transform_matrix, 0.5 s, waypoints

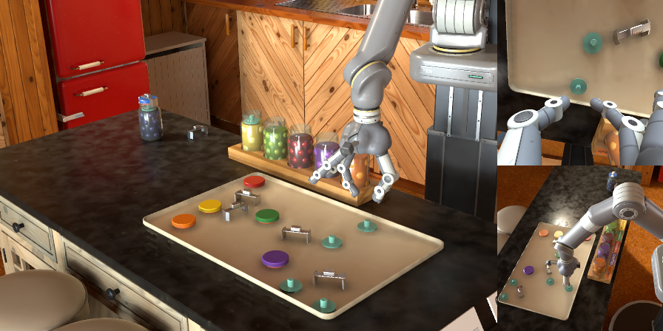R 572 -12 101, -1 0 -100, -4 -100 0, 36, tips 0 -31 176, 30 125 157, 0 29 178, -30 119 162. Base. Camera 1980 683 816, -75 -55 -38, -57 82 -5
matrix: 0.999 -0.042 -0.006 0.572 -0.042 -0.999 0.001 -0.012 -0.006 -0.001 -1.000 0.101; gripper: 0.036; thumb: 0.000 -0.031 0.176; index: 0.030 0.125 0.157; middle: 0.000 0.029 0.178; ring: -0.030 0.119 0.162
base: 0.000 0.000 0.000

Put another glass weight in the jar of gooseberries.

matrix: 0.999 -0.042 0.003 0.574 -0.042 -0.999 0.002 -0.009 0.003 -0.002 -1.000 0.076; thumb: 0.000 -0.030 0.176; middle: 0.000 0.028 0.178; ring: -0.030 0.124 0.157
